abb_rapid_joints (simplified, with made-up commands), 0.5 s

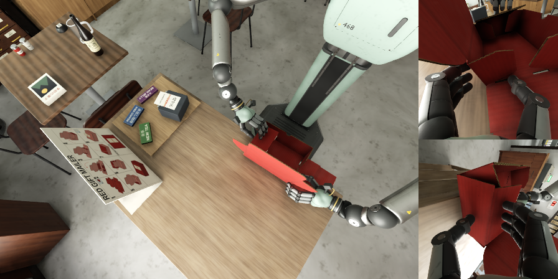R joints 55 59 -83 102 -31 18 27, 496 -109 75, 11 81 -58, -22 59 78, 50, tips 0 -34 145, 23 34 147, 0 33 146, -23 33 146. L joints 50 42 -75 62 -44 49 90, 564 141 32, 4 -94 -34, -95 8 -31, 67, tips 0 47 146, 23 -38 147, 0 -38 146, -23 -38 146. Torso joints 768. Base. Camera 865 -19 894, -24 -28 -93, -64 77 -6
T_ROB_R: MoveAbsJ [54.8,58.7,-83.0,102.5,-31.5,17.5,27.3], v10, fine, tool0;
T_ROB_R: g_MoveTo 49.7;
T_ROB_R: Set_thumb [0.0,-34.5,145.2];
T_ROB_R: Set_index [23.0,34.2,147.1];
T_ROB_R: Set_middle [0.0,32.9,146.5];
T_ROB_R: Set_ring [-23.0,32.6,146.3];
T_ROB_L: MoveAbsJ [49.8,42.2,-74.9,61.9,-44.0,49.3,90.4], v10, fine, tool0;
T_ROB_L: g_MoveTo 67.0;
T_ROB_L: Set_thumb [0.0,47.2,145.7];
T_ROB_L: Set_index [23.0,-38.0,146.7];
T_ROB_L: Set_middle [0.0,-37.6,146.4];
T_ROB_L: Set_ring [-23.0,-37.7,146.4];
Set_torso [768.0];
Set_base [0.0,0.0,0.0];

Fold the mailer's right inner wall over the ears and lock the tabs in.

T_ROB_R: MoveAbsJ [54.7,58.7,-83.2,102.5,-31.4,16.6,26.9], v10, fine, tool0;
T_ROB_R: g_MoveTo 49.9;
T_ROB_R: Set_thumb [0.0,-34.9,145.2];
T_ROB_R: Set_index [23.0,15.4,143.3];
T_ROB_R: Set_middle [0.0,33.2,146.6];
T_ROB_R: Set_ring [-23.0,32.2,146.5];
T_ROB_L: MoveAbsJ [41.0,46.6,-67.7,64.5,-47.0,55.7,97.7], v150, fine, tool0;
T_ROB_L: g_MoveTo 61.0;
T_ROB_L: Set_thumb [0.0,41.2,144.7];
T_ROB_L: Set_index [23.0,-37.4,146.1];
T_ROB_L: Set_middle [0.0,-37.9,146.4];
T_ROB_L: Set_ring [-23.0,-38.1,146.5];
Set_base [-0.2,0.0,0.0];
